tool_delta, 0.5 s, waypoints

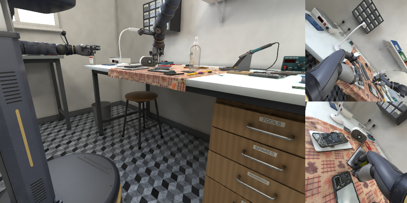R 18 37 1001, 0 99 16, -4 -16 99, 2, tips 15 38 124, 24 57 126, 6 54 125, -10 43 56, -22 42 51. L -382 -48 1110, 97 0 -24, -24 0 -97, 35, tips 15 -22 124, 24 -72 125, 6 -72 125, -10 -40 66, -22 -39 59. Base. Camera 856, 0 29 96, 100 0 0

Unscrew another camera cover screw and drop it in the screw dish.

R500501496500500500498t500507498i498493498m500497499r500499500l500500500 L500500500500500500499t500500500i500500500m500500500r500500500l500500499 B500500500
